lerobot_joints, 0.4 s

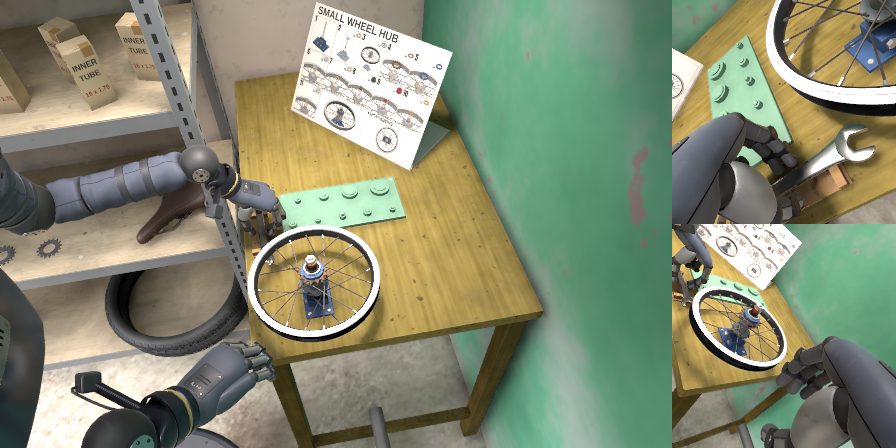R joints 17 25 -59 138 8 -75 28, 344 32 192, 18 19 -97, 69 68 26, 40, tips 15 20 124, 21 75 125, 4 74 126, -12 75 122, -27 77 109. L joints -20 33 18 106 39 -63 -5, 382 442 27, -12 0 -99, -99 -3 12, 25, tips 15 -27 124, 24 -67 125, 6 -67 125, -10 -40 66, -21 -39 60. Torso joints 777. Base. Camera 475 -289 897, 6 63 -77, 98 -17 -6
{"right_j1.pos": 17.3, "right_j2.pos": 25.3, "right_j3.pos": -58.6, "right_j4.pos": 138.1, "right_j5.pos": 7.7, "right_j6.pos": -74.6, "right_j7.pos": 27.8, "right_grip.pos": 42, "right_thumb_x.pos": 14.8, "right_thumb_y.pos": 19.6, "right_thumb_z.pos": 124.0, "right_index_x.pos": 20.9, "right_index_y.pos": 74.6, "right_index_z.pos": 125.3, "right_middle_x.pos": 3.9, "right_middle_y.pos": 74.3, "right_middle_z.pos": 125.5, "right_ring_x.pos": -12.4, "right_ring_y.pos": 75.1, "right_ring_z.pos": 121.5, "right_little_x.pos": -27.1, "right_little_y.pos": 76.9, "right_little_z.pos": 109.0, "left_j1.pos": -20.2, "left_j2.pos": 32.9, "left_j3.pos": 18.1, "left_j4.pos": 105.6, "left_j5.pos": 38.7, "left_j6.pos": -62.6, "left_j7.pos": -4.9, "left_grip.pos": 26, "left_thumb_x.pos": 14.7, "left_thumb_y.pos": -27.0, "left_thumb_z.pos": 124.2, "left_index_x.pos": 23.9, "left_index_y.pos": -67.0, "left_index_z.pos": 125.1, "left_middle_x.pos": 6.2, "left_middle_y.pos": -67.0, "left_middle_z.pos": 124.8, "left_ring_x.pos": -9.9, "left_ring_y.pos": -40.4, "left_ring_z.pos": 66.0, "left_little_x.pos": -21.0, "left_little_y.pos": -38.9, "left_little_z.pos": 59.9, "t1.pos": 777.2, "forward.pos": 0.0, "left.pos": 0.0, "turn_left.pos": 0.0}

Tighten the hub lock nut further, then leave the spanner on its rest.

{"right_j1.pos": 17.3, "right_j2.pos": 25.3, "right_j3.pos": -58.7, "right_j4.pos": 138.1, "right_j5.pos": 7.7, "right_j6.pos": -74.7, "right_j7.pos": 27.8, "right_grip.pos": 42, "right_thumb_x.pos": 14.9, "right_thumb_y.pos": 18.7, "right_thumb_z.pos": 124.3, "right_index_x.pos": 20.9, "right_index_y.pos": 74.8, "right_index_z.pos": 125.2, "right_middle_x.pos": 4.0, "right_middle_y.pos": 74.0, "right_middle_z.pos": 125.2, "right_ring_x.pos": -12.3, "right_ring_y.pos": 74.4, "right_ring_z.pos": 121.5, "right_little_x.pos": -27.1, "right_little_y.pos": 77.1, "right_little_z.pos": 109.0, "left_j1.pos": -18.8, "left_j2.pos": 33.6, "left_j3.pos": 17.1, "left_j4.pos": 104.7, "left_j5.pos": 38.6, "left_j6.pos": -64.7, "left_j7.pos": -4.2, "left_grip.pos": 26, "left_thumb_x.pos": 14.8, "left_thumb_y.pos": -26.9, "left_thumb_z.pos": 124.2, "left_index_x.pos": 23.9, "left_index_y.pos": -67.1, "left_index_z.pos": 125.1, "left_middle_x.pos": 6.2, "left_middle_y.pos": -67.1, "left_middle_z.pos": 124.8, "left_ring_x.pos": -9.9, "left_ring_y.pos": -40.5, "left_ring_z.pos": 66.0, "left_little_x.pos": -20.7, "left_little_y.pos": -38.8, "left_little_z.pos": 59.9, "t1.pos": 777.2, "forward.pos": 0.1, "left.pos": 0.0, "turn_left.pos": 0.0}
